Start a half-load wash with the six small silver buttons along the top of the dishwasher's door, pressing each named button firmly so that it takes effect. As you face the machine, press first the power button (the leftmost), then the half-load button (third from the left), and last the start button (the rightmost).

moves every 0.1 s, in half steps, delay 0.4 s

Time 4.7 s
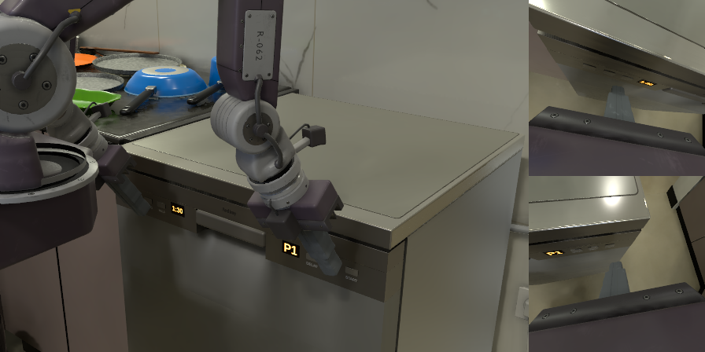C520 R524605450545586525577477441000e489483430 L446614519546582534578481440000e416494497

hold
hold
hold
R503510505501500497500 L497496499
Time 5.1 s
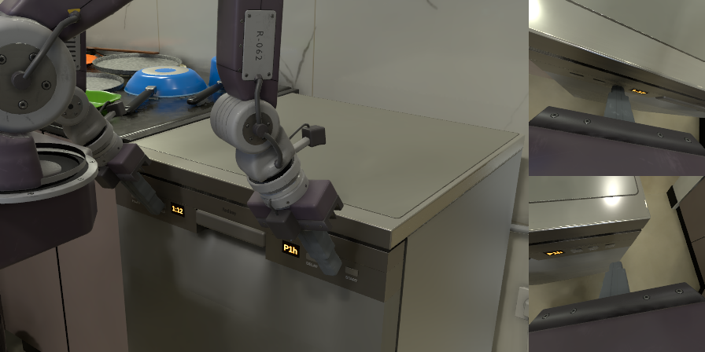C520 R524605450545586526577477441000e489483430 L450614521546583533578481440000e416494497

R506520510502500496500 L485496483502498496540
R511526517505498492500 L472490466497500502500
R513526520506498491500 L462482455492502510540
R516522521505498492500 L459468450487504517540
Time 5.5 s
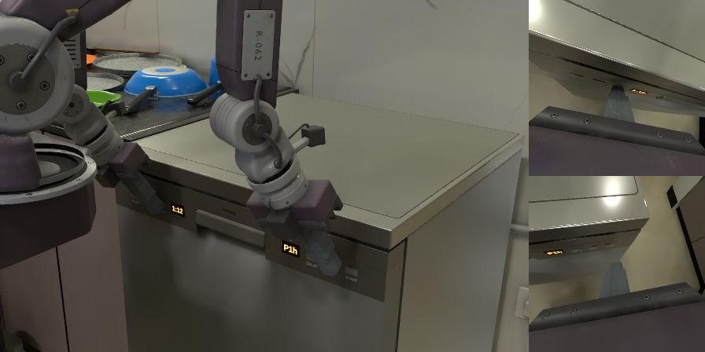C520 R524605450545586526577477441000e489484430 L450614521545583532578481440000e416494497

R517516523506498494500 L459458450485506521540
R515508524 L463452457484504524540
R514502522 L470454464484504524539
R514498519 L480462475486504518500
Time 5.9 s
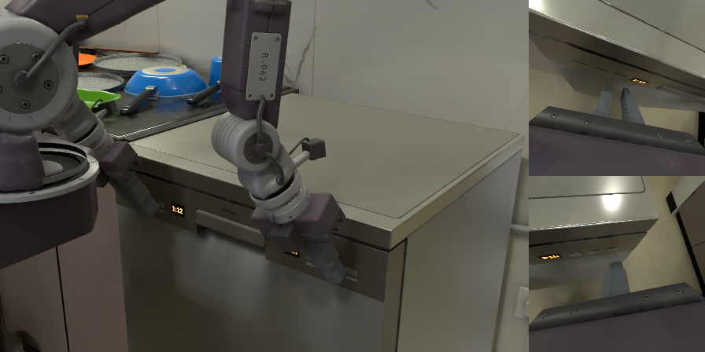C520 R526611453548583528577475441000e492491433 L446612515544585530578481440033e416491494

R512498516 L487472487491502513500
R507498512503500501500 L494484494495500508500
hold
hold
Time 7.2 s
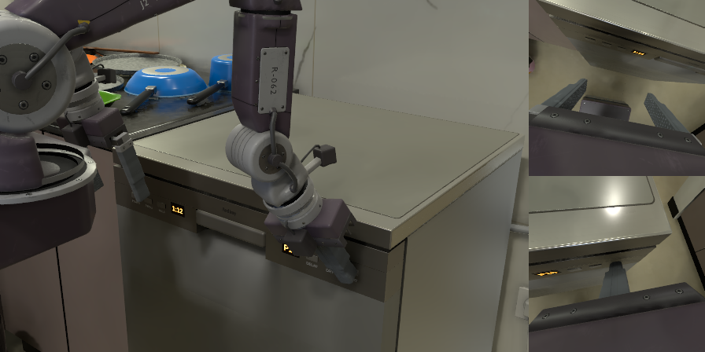C520 R531614459549582530577476441000e493495436 L437599504525596515579489439110e405473485

R484496482498498497540
R472490466495500503500 L498500501
R464480454493504511540
R459466450490506518540
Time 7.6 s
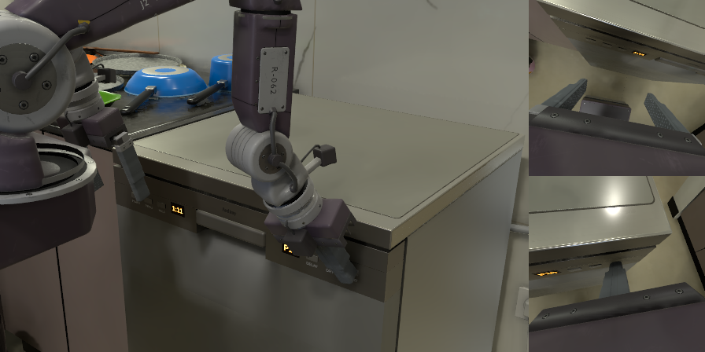C520 R531614459549582530577476441000e493495436 L437599504525596515579489439110e405473485

R459458450486506523540
R463452457485506526540
R470452464487504525540
R480460475488504519530
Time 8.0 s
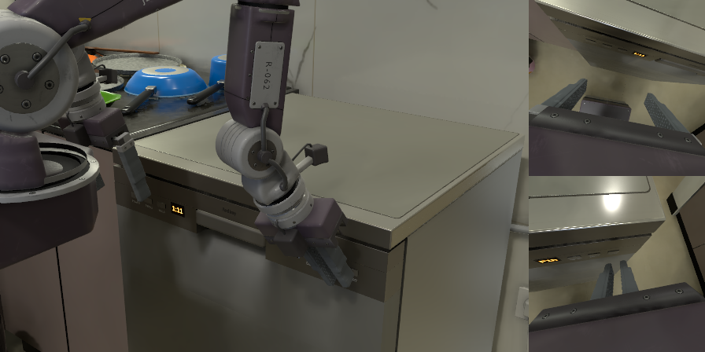C520 R526612453547584527577476441030e492491434 L437599505525596515579489439110e405473485

R488472484491502513500
R492484495
R497494499499500503500
hold
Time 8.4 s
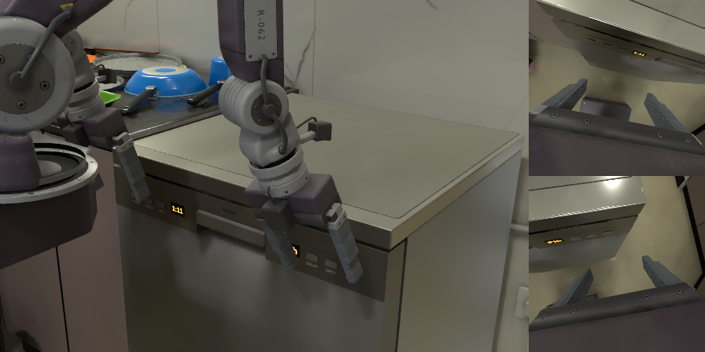C520 R519603444533593518578484440107e485477426 L437599505525596515579489439110e405473485

hold
hold
hold
hold
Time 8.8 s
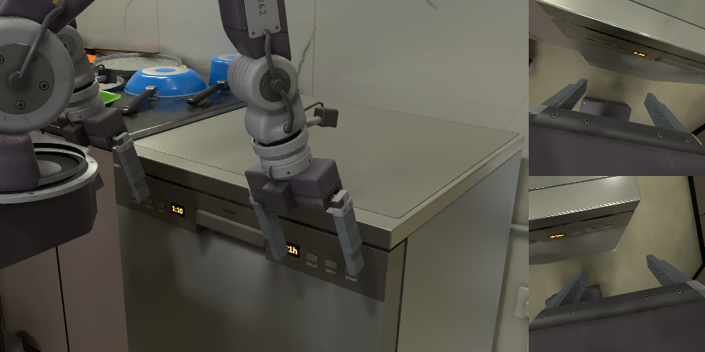C520 R518599443528595514579486440110e482473424 L437599505525596515579489439110e405473485

hold
hold
hold
hold
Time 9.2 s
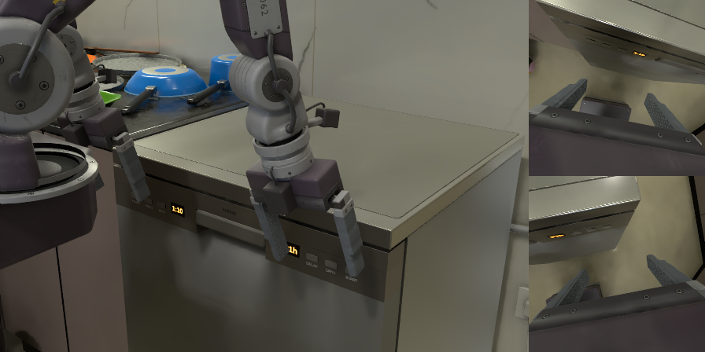C520 R518599443527595514579486440110e482473424 L437599505525596515579489439110e405473485

hold
hold
hold
hold
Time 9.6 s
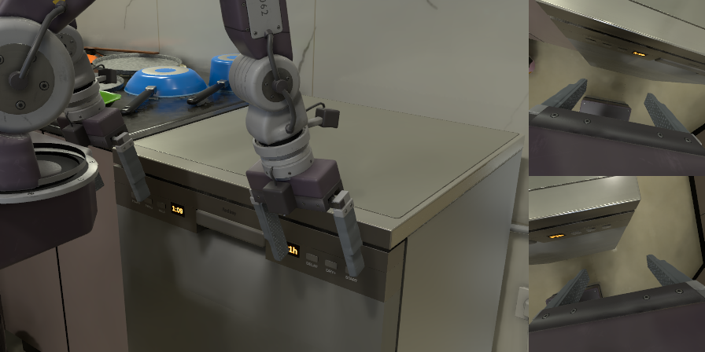C520 R518599443527595514579486440110e482473424 L437599505525596515579489439110e405473485

hold
hold
hold
hold
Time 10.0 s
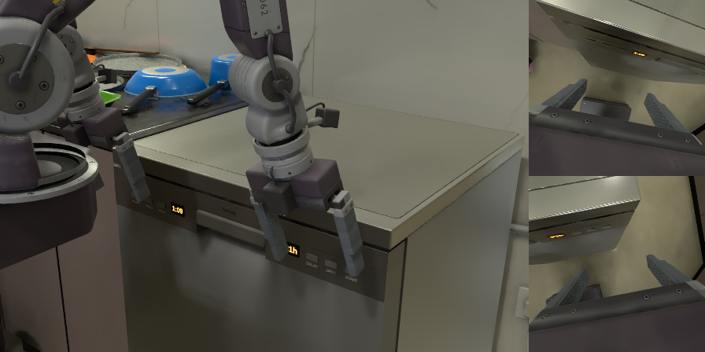C520 R518599443527595514579486440110e482473424 L437599505525596515579489439110e405473485

hold
hold
hold
hold
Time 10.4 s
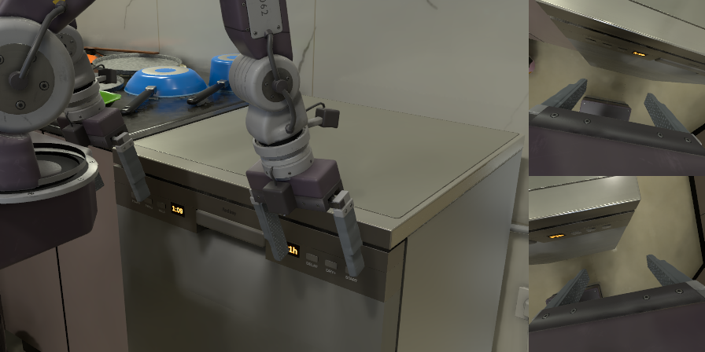C520 R518599443527595514579486440110e482473424 L437599505525596515579489439110e405473485

hold
hold
hold
hold
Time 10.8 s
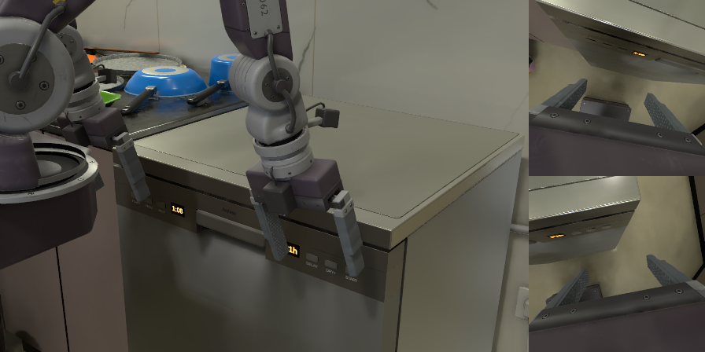C520 R518599443527595514579486440110e482473424 L437599505525596515579489439110e405473485

done
